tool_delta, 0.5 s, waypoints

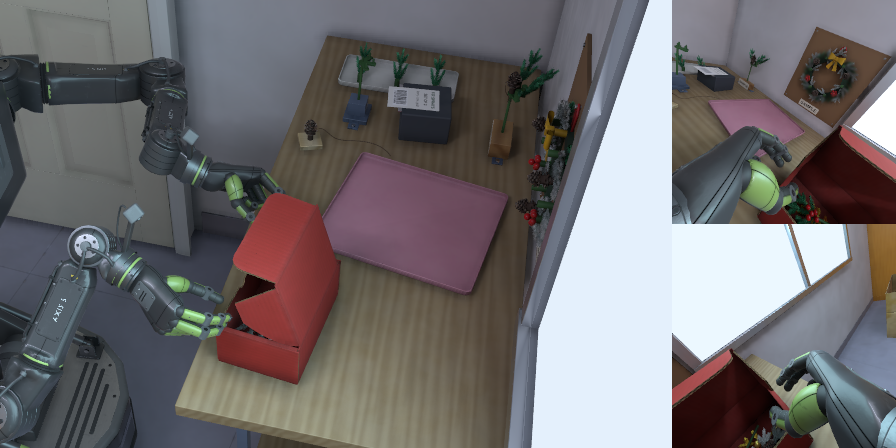R -133 1088 907, 85 47 23, 26 0 -97, 29, tips 15 25 124, 23 69 126, 6 69 125, -10 40 66, -21 39 60. L -65 1089 1123, 55 47 -69, -78 -1 -63, 29, tips 15 -25 124, 24 -69 125, 7 -69 125, -10 -40 66, -22 -39 59. Base. Camera 2051, 4 70 71, 100 -5 0

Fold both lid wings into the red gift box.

R514508512499500500490t500504500i500493499m500494499r500500500l500500500 L514493514500500501491t500496500i500505500m500505500r500500500l500500500 B500500500
